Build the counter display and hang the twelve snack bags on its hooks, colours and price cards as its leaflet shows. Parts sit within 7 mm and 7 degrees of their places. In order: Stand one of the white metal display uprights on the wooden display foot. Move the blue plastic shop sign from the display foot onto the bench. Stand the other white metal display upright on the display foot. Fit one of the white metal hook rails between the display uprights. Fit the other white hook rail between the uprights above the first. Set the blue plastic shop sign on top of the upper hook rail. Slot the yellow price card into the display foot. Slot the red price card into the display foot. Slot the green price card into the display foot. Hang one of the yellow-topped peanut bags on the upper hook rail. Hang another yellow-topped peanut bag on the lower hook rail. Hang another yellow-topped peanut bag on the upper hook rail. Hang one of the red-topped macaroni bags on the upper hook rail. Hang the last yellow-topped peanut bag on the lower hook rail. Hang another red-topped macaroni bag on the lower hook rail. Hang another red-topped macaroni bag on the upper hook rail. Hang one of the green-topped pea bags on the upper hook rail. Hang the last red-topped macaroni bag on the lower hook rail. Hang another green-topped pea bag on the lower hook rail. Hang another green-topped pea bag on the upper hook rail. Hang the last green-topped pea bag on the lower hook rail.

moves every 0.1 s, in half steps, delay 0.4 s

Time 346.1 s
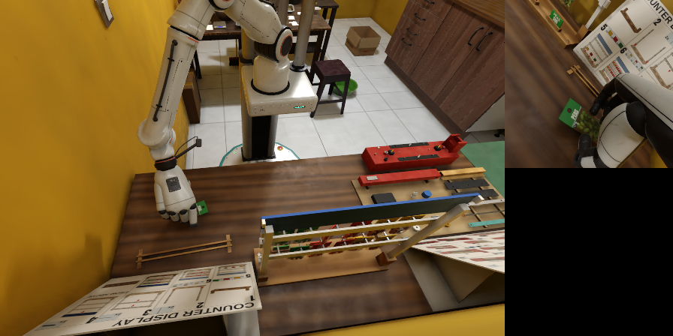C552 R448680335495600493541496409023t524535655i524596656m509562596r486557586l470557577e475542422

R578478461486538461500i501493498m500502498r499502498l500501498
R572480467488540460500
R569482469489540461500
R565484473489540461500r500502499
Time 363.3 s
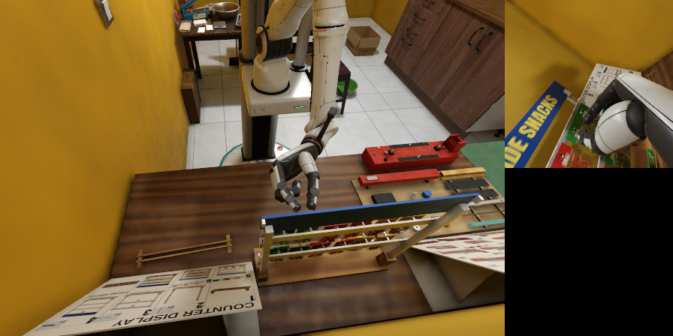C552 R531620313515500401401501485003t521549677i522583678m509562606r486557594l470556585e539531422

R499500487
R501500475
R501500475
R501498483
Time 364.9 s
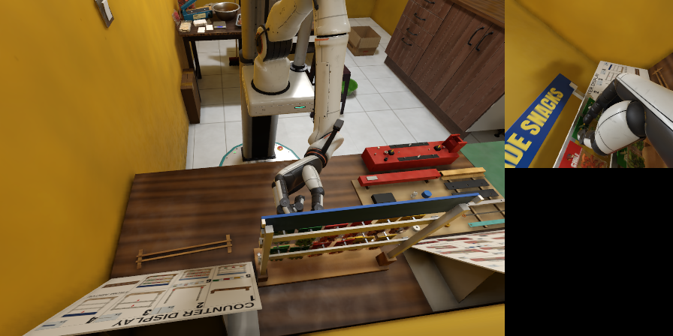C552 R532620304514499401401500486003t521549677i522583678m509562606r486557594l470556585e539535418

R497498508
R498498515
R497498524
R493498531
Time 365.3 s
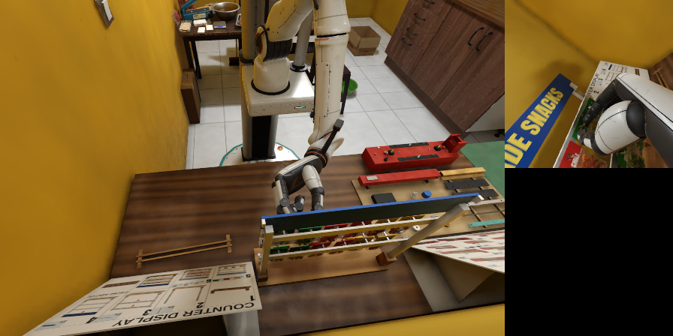C552 R532620304514499401401500486003t521549677i522583678m509562606r486557594l470556585e539535418

R481496547499498499500
R466496558500498497500
R442496537500500500500
R428496504500500503500
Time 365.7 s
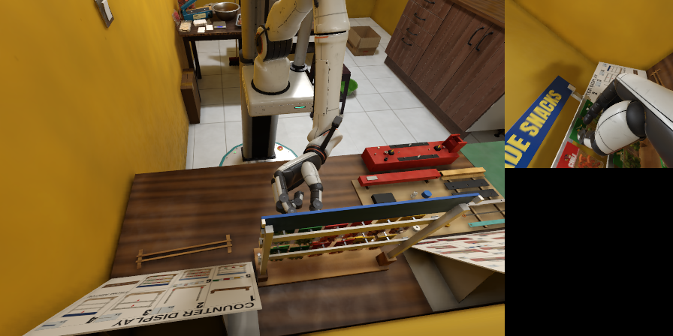C552 R531620307514500401401500486003t521549677i522583678m509562606r486557594l470556585e539534419

R446500471
R475500458
R494500470500502500500
hold
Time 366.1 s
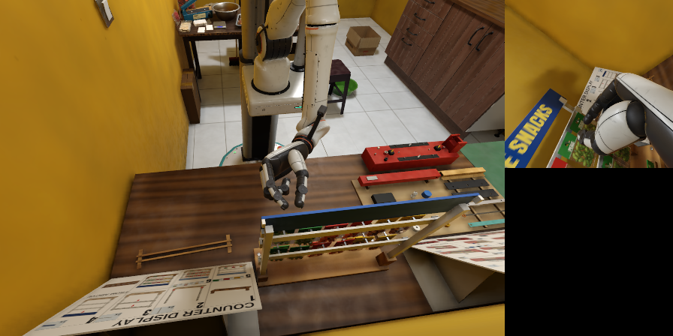C552 R522619315514500401401500486003t521549677i522583678m509562606r486557594l470556585e535530422

hold
hold
R501498486
R501498475499502499500
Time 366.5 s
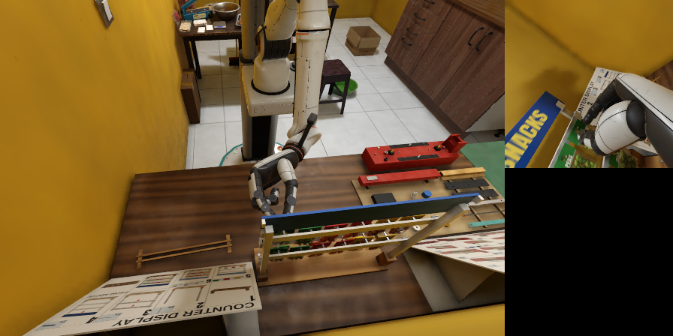C552 R517620308514500401401500486003t521549677i522583678m509562606r486557594l470556585e531531419

R503500476
R502500485
R501498489
R499498493
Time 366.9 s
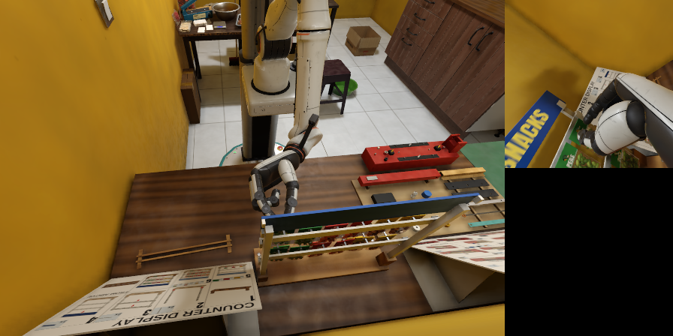C552 R517619306514499401401500486003t521549677i522583678m509562606r486557594l470556585e531532419

R499498496
R500498497
hold
hold
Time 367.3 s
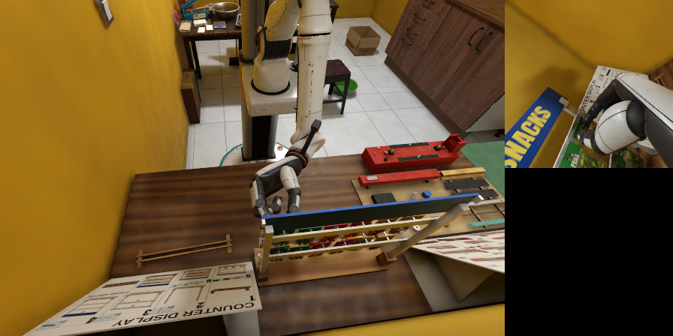C552 R518620302513499401401500487003t521549677i522583678m509562606r486557594l470556585e531534417

hold
hold
hold
hold
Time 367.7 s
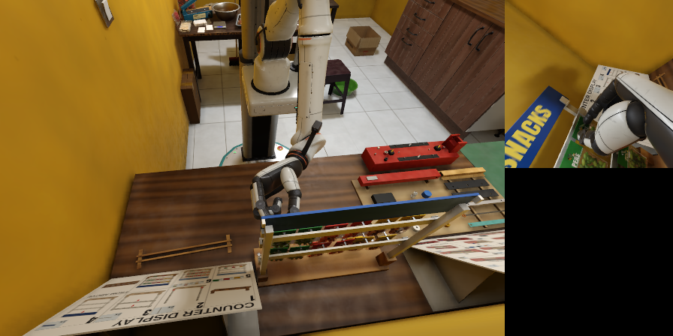C552 R518620302513499401401500487003t521549677i522583678m509562606r486557594l470556585e531534416

hold
R498498507
R498498515
R496498525
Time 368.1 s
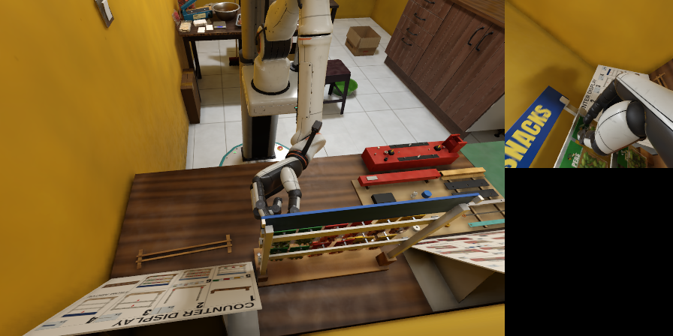C552 R518620302513499401401500487003t521549677i522583678m509562606r486557594l470556585e531534416

R498500537
R516506556507502502500
R539516570517504504500
R569526559527504506500
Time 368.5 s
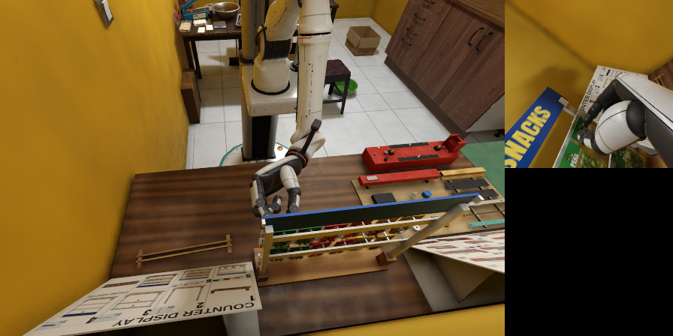C552 R518620304513499401401500487003t521549677i522583678m509562606r486557594l470556585e531533417

R592536535534504507500
R602540523534502504500
R604540525531498501500
R600540533527494500500
